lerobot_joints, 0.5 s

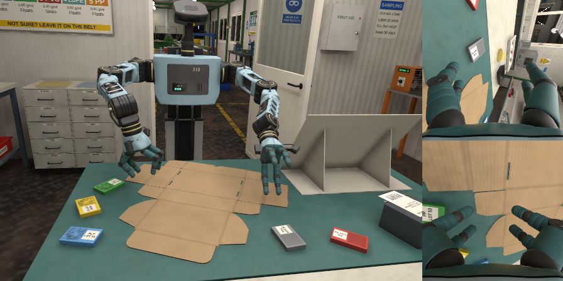R joints 90 24 -99 45 109 -72 -48, 654 -181 926, 12 27 -96, 38 88 29, 57, tips 19 -36 119, 19 36 119, -19 36 119, -19 -36 119. L joints 80 21 -92 44 41 -20 -129, 820 186 980, 91 -13 -40, 40 -6 91, 111, tips 19 63 131, 19 -64 131, -19 -64 131, -19 64 131. Torso joints 688. Base. Camera 1522 -133 1347, -93 17 -34, 16 99 4
{"right_j1.pos": 89.6, "right_j2.pos": 23.9, "right_j3.pos": -98.8, "right_j4.pos": 45.2, "right_j5.pos": 108.6, "right_j6.pos": -71.5, "right_j7.pos": -48.1, "right_grip.pos": 51, "right_thumb_x.pos": 18.6, "right_thumb_y.pos": -36.4, "right_thumb_z.pos": 119.0, "right_index_x.pos": 18.6, "right_index_y.pos": 36.4, "right_index_z.pos": 119.0, "right_middle_x.pos": -18.6, "right_middle_y.pos": 36.4, "right_middle_z.pos": 119.0, "right_ring_x.pos": -18.6, "right_ring_y.pos": -36.4, "right_ring_z.pos": 119.0, "left_j1.pos": 80.0, "left_j2.pos": 20.9, "left_j3.pos": -92.2, "left_j4.pos": 44.0, "left_j5.pos": 41.0, "left_j6.pos": -19.6, "left_j7.pos": -128.8, "left_grip.pos": 99, "left_thumb_x.pos": 18.6, "left_thumb_y.pos": 63.2, "left_thumb_z.pos": 131.3, "left_index_x.pos": 18.6, "left_index_y.pos": -63.6, "left_index_z.pos": 131.3, "left_middle_x.pos": -18.6, "left_middle_y.pos": -63.6, "left_middle_z.pos": 131.3, "left_ring_x.pos": -18.6, "left_ring_y.pos": 63.6, "left_ring_z.pos": 131.3, "t1.pos": 688.4, "forward.pos": 0.0, "left.pos": 0.0, "turn_left.pos": 0.0}

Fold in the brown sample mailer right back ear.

{"right_j1.pos": 83.2, "right_j2.pos": 20.5, "right_j3.pos": -97.9, "right_j4.pos": 39.5, "right_j5.pos": 107.2, "right_j6.pos": -67.2, "right_j7.pos": -51.2, "right_grip.pos": 51, "right_thumb_x.pos": 18.6, "right_thumb_y.pos": -36.4, "right_thumb_z.pos": 119.3, "right_index_x.pos": 18.6, "right_index_y.pos": 36.7, "right_index_z.pos": 119.7, "right_middle_x.pos": -18.6, "right_middle_y.pos": 36.7, "right_middle_z.pos": 119.7, "right_ring_x.pos": -18.6, "right_ring_y.pos": -36.7, "right_ring_z.pos": 119.7, "left_j1.pos": 74.9, "left_j2.pos": 15.4, "left_j3.pos": -91.7, "left_j4.pos": 33.7, "left_j5.pos": 37.4, "left_j6.pos": -13.9, "left_j7.pos": -127.3, "left_grip.pos": 93, "left_thumb_x.pos": 18.6, "left_thumb_y.pos": 59.9, "left_thumb_z.pos": 131.2, "left_index_x.pos": 18.6, "left_index_y.pos": -60.2, "left_index_z.pos": 131.3, "left_middle_x.pos": -18.6, "left_middle_y.pos": -60.2, "left_middle_z.pos": 131.3, "left_ring_x.pos": -18.6, "left_ring_y.pos": 60.2, "left_ring_z.pos": 131.3, "t1.pos": 688.4, "forward.pos": 0.0, "left.pos": -0.2, "turn_left.pos": 0.0}
